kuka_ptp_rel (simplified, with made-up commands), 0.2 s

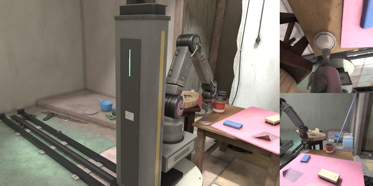R joints -8 23 -11 121 7 37 -8, 458 -17 438, 0 0 -100, 1 -100 0, 40. Torso joints 14. Base. Camera -830 -579 962, 73 63 -27, 66 -75 2

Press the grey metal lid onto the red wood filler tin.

PTP_REL {A1 0.44, A2 3.22, A3 0.80, A4 -0.03, A5 0.95, A6 -3.17, A7 -0.48}
